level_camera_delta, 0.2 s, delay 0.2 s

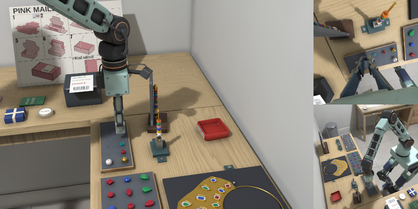R -115 538 767, -1 100 -1, 17 -1 -99, 11. Base. Camera 594, -1 52 85, 100 2 0

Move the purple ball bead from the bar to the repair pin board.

R500518500500500500495 B500500500
